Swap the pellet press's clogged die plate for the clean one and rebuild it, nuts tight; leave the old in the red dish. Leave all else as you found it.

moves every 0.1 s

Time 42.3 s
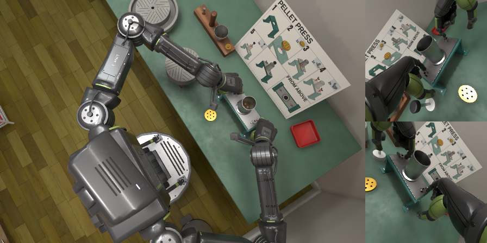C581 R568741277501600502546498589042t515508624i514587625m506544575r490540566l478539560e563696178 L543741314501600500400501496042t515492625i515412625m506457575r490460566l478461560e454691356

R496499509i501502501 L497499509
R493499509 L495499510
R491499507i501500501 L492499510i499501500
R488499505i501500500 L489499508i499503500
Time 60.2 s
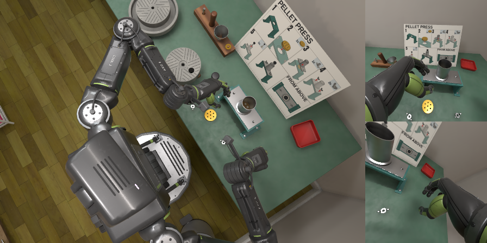C581 R562738253502600501594498534037t515521624i524573626m506573625r490540566l478539560e561698170 L535723304555578471446507416037t515479624i524428625m506428626r490460566l478461560e448700357

R510488492499511500500 L532493501492487495500
R508490493500509500500e501491500 L529494500493489495500
R506491495500507499500e501493500 L523495500494491495500
R503494497500504499500 L514496500496494497500
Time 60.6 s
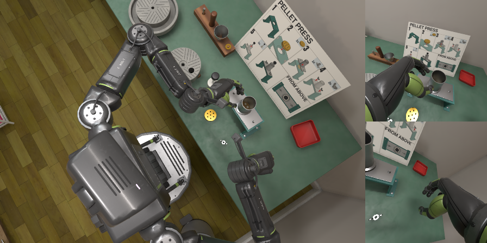C581 R566734250502600501597498523037t515521624i524573626m506573625r490540566l478539560e562695170 L546721304564572472460501409037t515479624i524428625m506428626r490460566l478461560e460702353

hold
hold
hold
hold
hold
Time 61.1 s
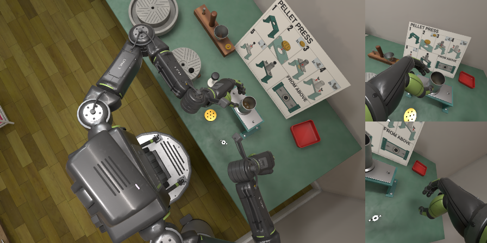C581 R566734250503600501597497522037t515521624i524573626m506573625r490540566l478539560e562695170 L548721304565571473462500408037t515479624i524428625m506428626r490460566l478461560e461702352

L506506498t500506500i500493500m500493499
L512513495t500518500i500481500m500481499
L515517494t500518500i500482500m500481500
L516516493t500513500i500488500m500488500
